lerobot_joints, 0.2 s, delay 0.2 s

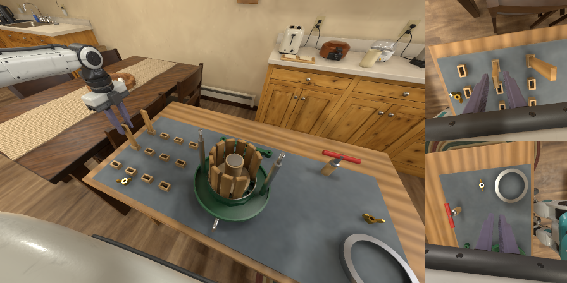R joints 148 62 -124 107 -61 101 -29, 380 -330 313, 0 0 -100, -93 36 0, 12. L joints 116 67 -123 79 102 -83 -87, 477 493 132, 0 0 -100, 99 -11 0, 32. Torso joints 370. Base. Head 17 46. Camera 147 24 520, 67 21 -72, 29 -96 0
{"right_j1.pos": 147.8, "right_j2.pos": 61.6, "right_j3.pos": -123.8, "right_j4.pos": 106.9, "right_j5.pos": -60.7, "right_j6.pos": 101.0, "right_j7.pos": -28.9, "right_grip.pos": 9, "left_j1.pos": 115.6, "left_j2.pos": 66.7, "left_j3.pos": -123.0, "left_j4.pos": 79.0, "left_j5.pos": 101.5, "left_j6.pos": -83.0, "left_j7.pos": -87.3, "left_grip.pos": 25, "t1.pos": 369.6, "forward.pos": 0.0, "left.pos": 0.0, "turn_left.pos": 0.0, "pan.pos": 17.1, "tilt.pos": 45.9}

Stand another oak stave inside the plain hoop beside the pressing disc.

{"right_j1.pos": 147.8, "right_j2.pos": 61.6, "right_j3.pos": -123.8, "right_j4.pos": 106.9, "right_j5.pos": -60.7, "right_j6.pos": 101.0, "right_j7.pos": -28.9, "right_grip.pos": 9, "left_j1.pos": 114.9, "left_j2.pos": 66.8, "left_j3.pos": -123.0, "left_j4.pos": 79.2, "left_j5.pos": 101.3, "left_j6.pos": -82.3, "left_j7.pos": -87.2, "left_grip.pos": 0, "t1.pos": 369.6, "forward.pos": 0.0, "left.pos": 0.0, "turn_left.pos": 0.0, "pan.pos": 17.1, "tilt.pos": 45.9}
